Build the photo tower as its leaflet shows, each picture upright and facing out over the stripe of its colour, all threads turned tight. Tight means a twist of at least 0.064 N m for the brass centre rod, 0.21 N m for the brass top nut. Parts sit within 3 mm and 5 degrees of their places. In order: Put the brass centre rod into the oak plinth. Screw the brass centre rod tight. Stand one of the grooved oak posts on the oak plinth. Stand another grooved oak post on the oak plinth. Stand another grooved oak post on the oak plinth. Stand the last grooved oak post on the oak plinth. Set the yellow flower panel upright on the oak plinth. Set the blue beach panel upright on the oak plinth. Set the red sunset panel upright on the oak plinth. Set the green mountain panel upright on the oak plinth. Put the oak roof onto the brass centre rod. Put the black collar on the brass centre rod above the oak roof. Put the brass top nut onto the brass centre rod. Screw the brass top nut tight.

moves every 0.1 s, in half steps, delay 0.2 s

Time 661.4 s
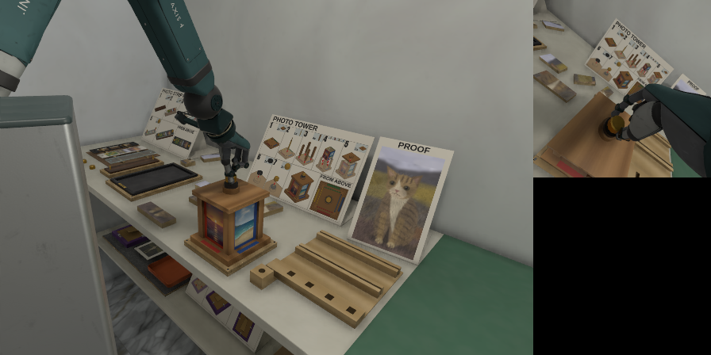C523 R482581442492599507567500574005t502532624i527560625m506543572e440458372

Rt514509497i493492496
Rt513510497i493491497
Rt512512497i495490497
hold
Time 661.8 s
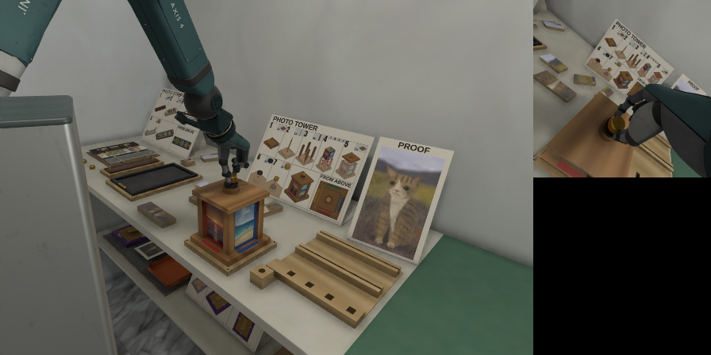C523 R482581442492599507567500574011t509527624i519564625m506543572e440458372

Rt506499500i498502500
Rt505496500i498505500
Rt503496500
Rt496498500i504503500
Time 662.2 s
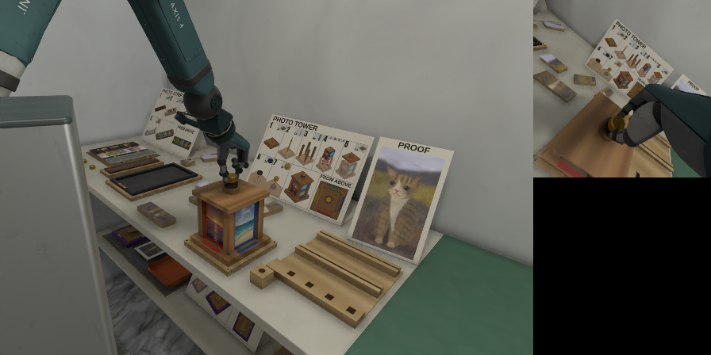C523 R482581442492599507567500574015t516525625i515566625m506543572e440458372

Rt487502500i511499500
Rt483506500i516495500
Rt485508500i513493500
Rt494509499i505492499
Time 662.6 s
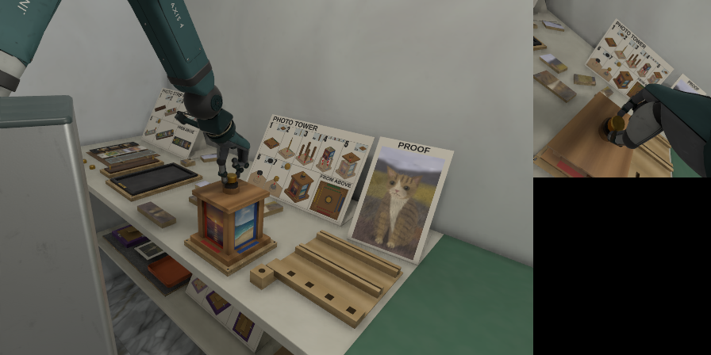C523 R482581442492599507567500574017t508524625i522568625m506543572e440458372

Rt504511499i498489498
Rt510513498i494488497
Rt511507500i494491498
Rt510506499
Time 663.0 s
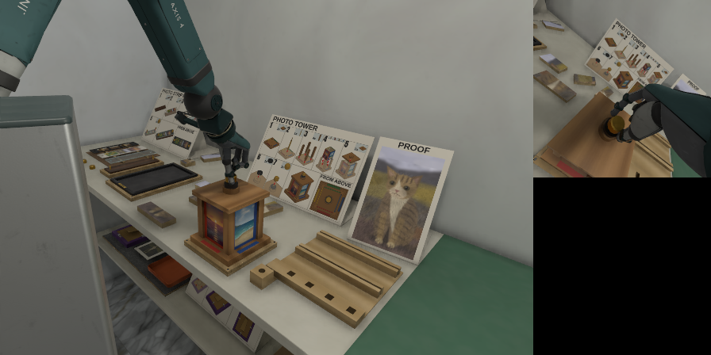C523 R482581442492599507568501574003t500534624i531559625m506543572e440458372

Rt511506499i494492497
Rt511506498i493492496
Rt513507498i493493496
Rt514508498i493493497
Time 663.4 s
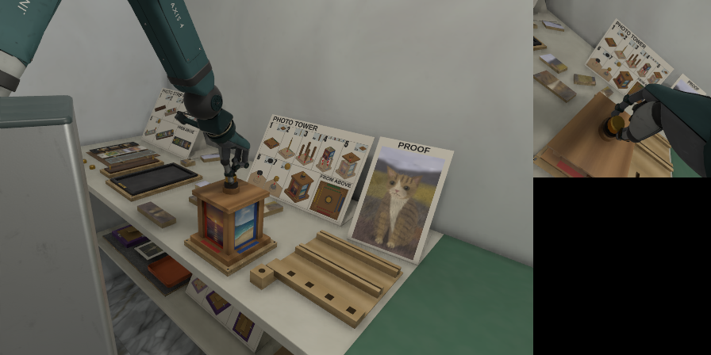C523 R482581442492599507567500574005t502532624i527560625m506543572e440458372

Rt514509498i493492497
Rt514511497i494491497
hold
Rt508500500i497502500
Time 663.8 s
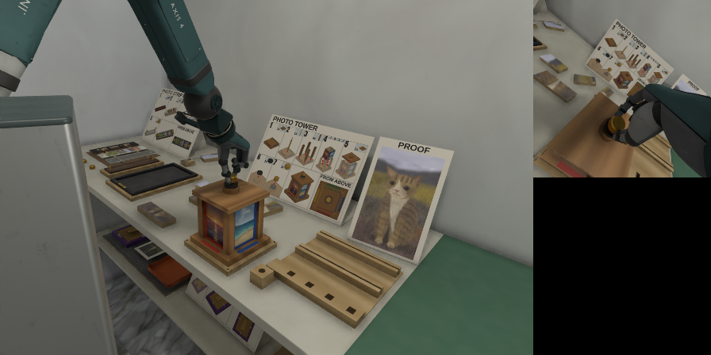C523 R482581442492599507567500574011t508528624i519563625m506543572e440458372

Rt506498500i498504500
Rt505496500i498506500
Rt499497500i501504500
Rt491500500i508501500
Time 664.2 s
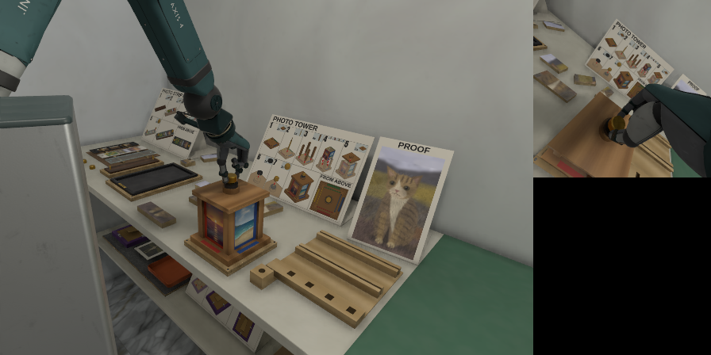C523 R482581442492599507567500574015t515525625i515567625m506543572e440458372

Rt484504500i514496500
Rt484508500i515492500
Rt491509499i509492499
Rt501510499i501490499
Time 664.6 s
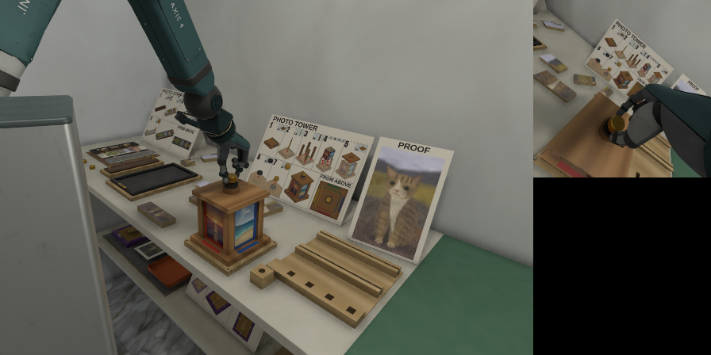C523 R482581442492599507567500574016t504525625i526568625m506543572e440458372

Rt508512499i495489498
Rt509511499i493488497
Rt510507499i494492497
Ri494492497
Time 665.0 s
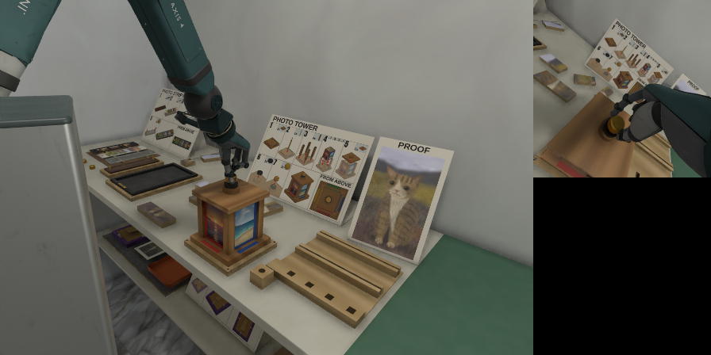C523 R482581442492599507568500574003t501534624i530559625m506543572e440458372

Rt511506499i494493497
Rt512507498i493493496
Rt514507498i493493496
Rt515508498i493492497
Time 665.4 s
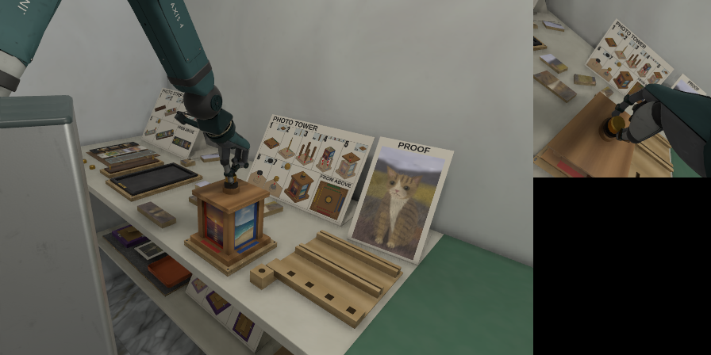C523 R482581442492599507567500574005t501532624i527560625m506543572e440458372

Rt515509497i494491497
Rt514511497i495490497
hold
Rt508499500i497503500
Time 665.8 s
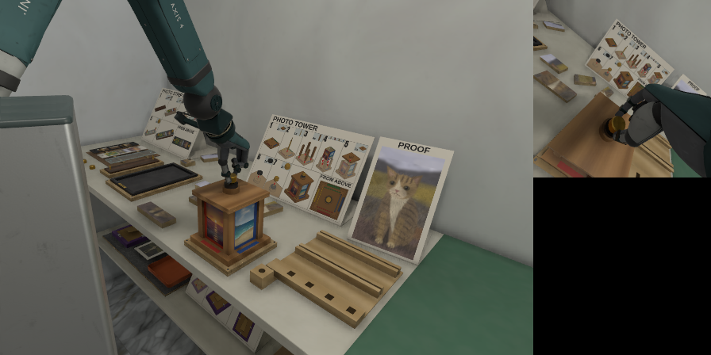C523 R482581443492599507567500574011t509527624i517564625m506543572e440458372

Rt507496500i498506500
Rt504496500i499505500
Rt496499500i506502500
Rt487503500i512498500
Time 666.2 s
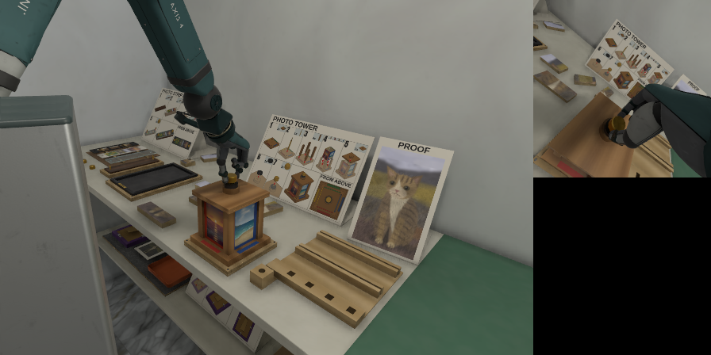C523 R482581442492599507567500574017t515524624i515568625m506543572e440458372

Rt484507500i516494500
Rt487509500i512492500
Rt496509500i504491499
Rt505511499i496489498
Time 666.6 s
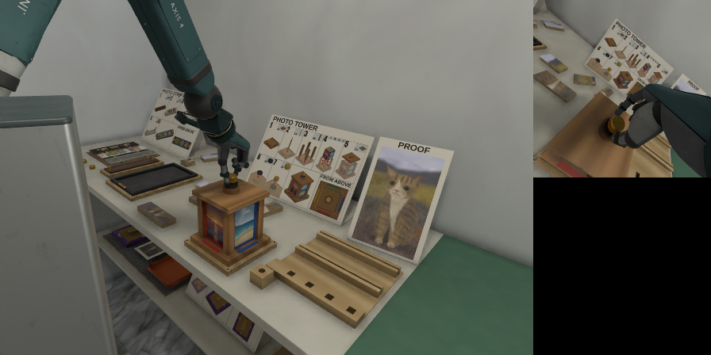C523 R482581442492599507568500574011t500528624i531564625m506543572e440458372

Rt509512499i493488497
Rt510507500i494491498
Rt510506499i494492497
Rt512506499i494492497
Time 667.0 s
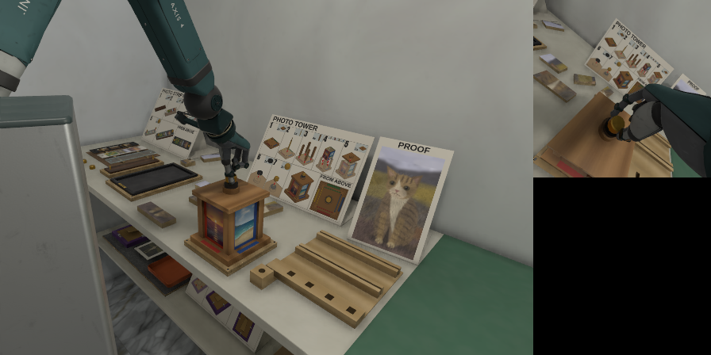C523 R482581442492599507568500574003t500534624i530559625m506543572e440458372

Rt512507498i493492496
Rt514507498i493492496
Rt515507498i492492496
Rt515508498i493491497
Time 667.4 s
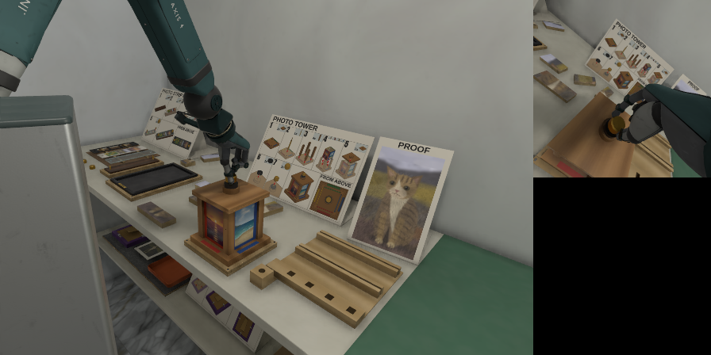C523 R482581442492599507567500574005t501533623i526561625m506543572e440458372

Rt515508498
Rt515509498i497490497
Rt509506499i499492498
Rt504498500i499501499
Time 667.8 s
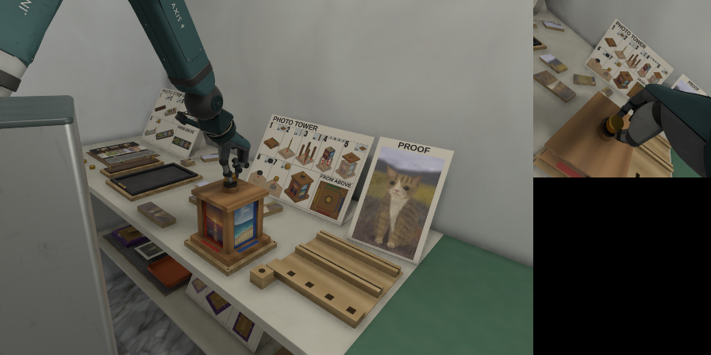C523 R483581442492599507567500574004t511533623i517561625m506543572e440458372

Rt504490501i499508501
Rt504489501i499509501
hold
Rt501498500
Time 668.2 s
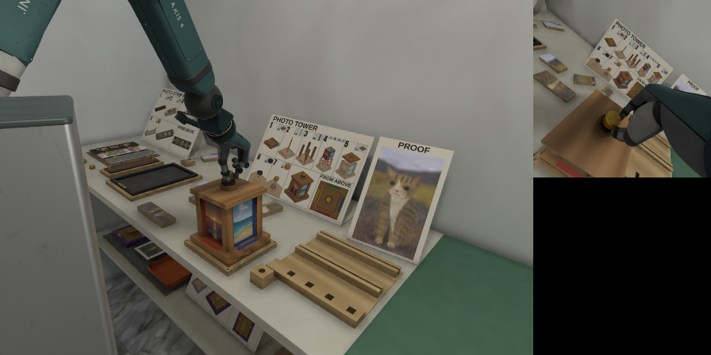C523 R482581442492599507567501574012t514528623i515565625m506544572e440458372

hold
Rt498500500
Rt499500500
Ri500501500m500500502
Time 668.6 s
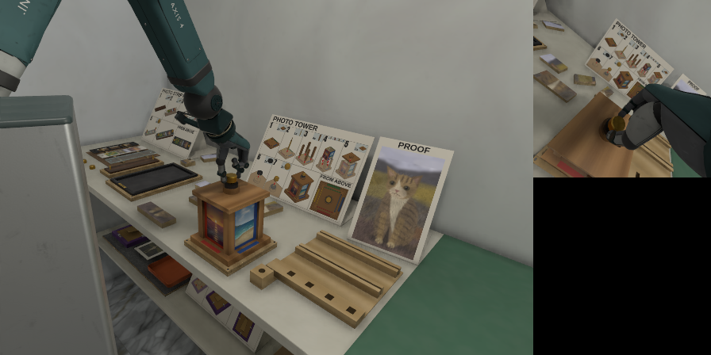C523 R482581442492599507567501574019t516523624i515570625m506543573e440458372

hold
Rt499499501i500502500
R499500498503506503500
R501500497508512504500t500499500
R501500497508512506500
R501500497506510505500
hold
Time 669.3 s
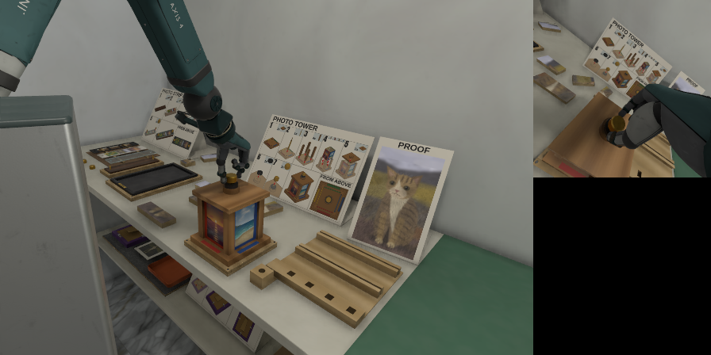C523 R482581442490599511572500569021t515522624i515572625m506544574e440458372

hold
hold
Rt500504500i500495500
hold
Rt500504500i500495500
